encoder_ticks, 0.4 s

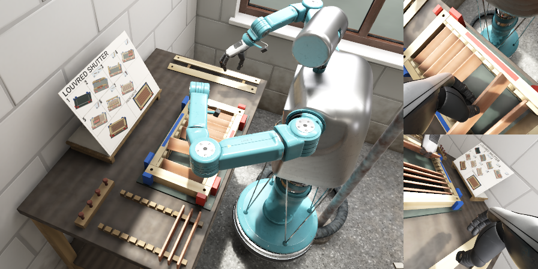R joints 115 76 -105 134 71 -54 35, 442 -241 122, 0 0 -100, 86 50 0, 49, tips 15 14 124, 21 79 126, 4 79 125. L joints 94 40 -86 111 82 -99 -20, 442 224 82, 0 71 -71, 0 71 71, 2, tips 15 -38 124, 20 -55 125, 5 -54 125. Torso joints 231. Base. Camera 192 948 1040, 19 -62 -76, -93 -36 7
3352,2914,853,3578,2854,1430,2444,49,15,14,124,21,79,126,4,79,125,3118,2506,1070,3308,2982,924,1819,2,15,-38,124,20,-55,125,5,-54,125,231,0,0,2048

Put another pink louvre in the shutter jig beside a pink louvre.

3353,2913,853,3578,2854,1430,2444,50,16,14,124,21,78,126,4,78,125,3111,2517,1074,3312,2988,935,1761,0,15,-52,119,20,-46,122,5,-47,122,231,0,0,2048
